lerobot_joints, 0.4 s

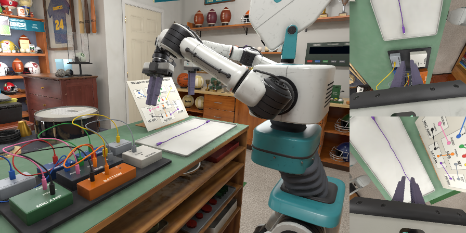R joints 113 18 -99 52 -72 102 -22, 581 -166 208, 1 0 -100, 83 -55 0, 16. L joints 122 14 -115 64 -69 107 -42, 529 199 208, -5 36 -93, -99 -11 1, 16. Torso joints 337. Base. Camera -145 890 380, 60 -76 -23, -78 -62 1
{"right_j1.pos": 113.1, "right_j2.pos": 17.9, "right_j3.pos": -98.8, "right_j4.pos": 52.1, "right_j5.pos": -71.6, "right_j6.pos": 101.7, "right_j7.pos": -22.0, "right_grip.pos": 13, "left_j1.pos": 121.8, "left_j2.pos": 14.3, "left_j3.pos": -114.6, "left_j4.pos": 64.4, "left_j5.pos": -69.5, "left_j6.pos": 107.0, "left_j7.pos": -42.2, "left_grip.pos": 13, "t1.pos": 337.1, "forward.pos": 0.0, "left.pos": 0.0, "turn_left.pos": 0.0}

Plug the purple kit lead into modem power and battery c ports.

{"right_j1.pos": 108.7, "right_j2.pos": 18.9, "right_j3.pos": -105.9, "right_j4.pos": 54.0, "right_j5.pos": -80.3, "right_j6.pos": 104.4, "right_j7.pos": -41.3, "right_grip.pos": 13, "left_j1.pos": 115.5, "left_j2.pos": 7.8, "left_j3.pos": -117.3, "left_j4.pos": 64.7, "left_j5.pos": -73.0, "left_j6.pos": 103.9, "left_j7.pos": -37.0, "left_grip.pos": 13, "t1.pos": 337.2, "forward.pos": 0.0, "left.pos": 0.0, "turn_left.pos": 0.0}
